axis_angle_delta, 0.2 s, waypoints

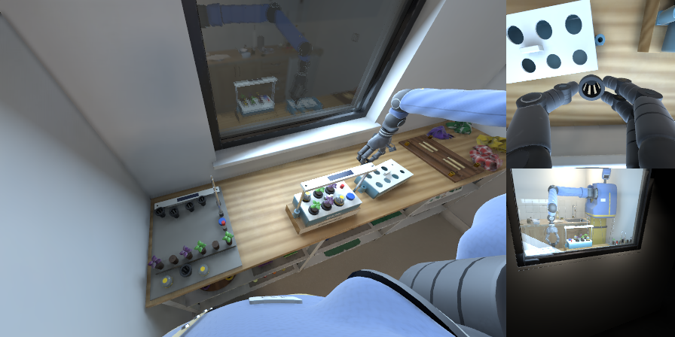R 696 -811 176, 0 1 -100, -3 100 1, 39, tips 0 -32 176, 15 30 178, -15 30 178. Base. Camera 134 -28 888, 66 -14 -74, -21 -98 -1

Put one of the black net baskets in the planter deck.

position: -0.4 -6.6 -1.1; rotation: -0.51 -0.34 -0.79 1.1; gripper: 2.4; thumb: 0.0 0.8 -0.2; index: 0.0 -0.5 -0.1; middle: 0.0 -0.7 -0.2
base: 0.0 0.0 0.0
